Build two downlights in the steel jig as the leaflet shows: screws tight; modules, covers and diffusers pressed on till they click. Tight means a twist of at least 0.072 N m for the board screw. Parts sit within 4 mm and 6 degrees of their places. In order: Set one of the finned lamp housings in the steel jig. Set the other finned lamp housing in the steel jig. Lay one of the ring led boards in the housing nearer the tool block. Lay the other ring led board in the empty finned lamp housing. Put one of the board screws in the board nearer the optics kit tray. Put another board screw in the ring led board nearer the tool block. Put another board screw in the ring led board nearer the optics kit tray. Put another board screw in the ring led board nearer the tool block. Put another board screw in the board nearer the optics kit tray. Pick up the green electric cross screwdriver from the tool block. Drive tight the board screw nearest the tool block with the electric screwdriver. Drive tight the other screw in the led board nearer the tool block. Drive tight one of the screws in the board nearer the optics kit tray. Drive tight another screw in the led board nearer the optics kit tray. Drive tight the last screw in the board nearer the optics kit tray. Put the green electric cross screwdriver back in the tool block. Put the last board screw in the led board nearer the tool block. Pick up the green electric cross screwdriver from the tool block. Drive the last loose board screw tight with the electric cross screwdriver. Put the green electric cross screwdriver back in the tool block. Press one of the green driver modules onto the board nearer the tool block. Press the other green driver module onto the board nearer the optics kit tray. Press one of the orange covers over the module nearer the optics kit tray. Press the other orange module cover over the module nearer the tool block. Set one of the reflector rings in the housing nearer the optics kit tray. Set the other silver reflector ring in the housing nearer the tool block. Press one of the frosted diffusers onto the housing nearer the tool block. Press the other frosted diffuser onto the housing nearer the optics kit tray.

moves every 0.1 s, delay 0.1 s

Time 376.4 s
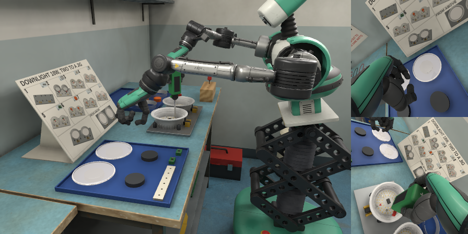C521 R500563516501600498411500455035t515522624i520572625m503573625r487564621l473568609e560528603 L465580439500600500600500493004t517467606i518439608m507457574r490460566l479461560e569535406

hold
R500508500
hold
R500508501r502497499
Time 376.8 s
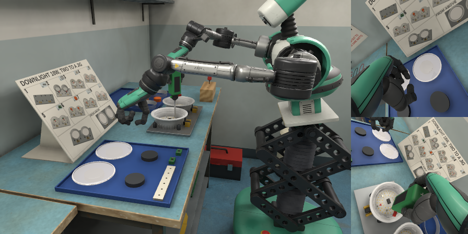C521 R500563516501600498411500455036t513522624i520572625m503574625r487565621l473568609e560528602 L465580439500600500600500493004t517467606i518439608m507457574r490460566l479461560e569535406

R500509501m501482494r502495498
R500509501500501499500t508544481i500473491r502493498
hold
Rt515546481i500477492r502493498
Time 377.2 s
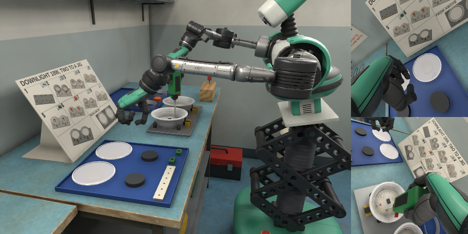C521 R500563516501600498411500455035t505521623i520569625m504574625r487567621l473568609e560528603 L465580440500600500600500493004t517467606i518439608m507457574r490460566l479461560e569535406

Rt519547480
hold
Rt529548480i498483494m498482494
R499508501500499499500t530549480r500492497
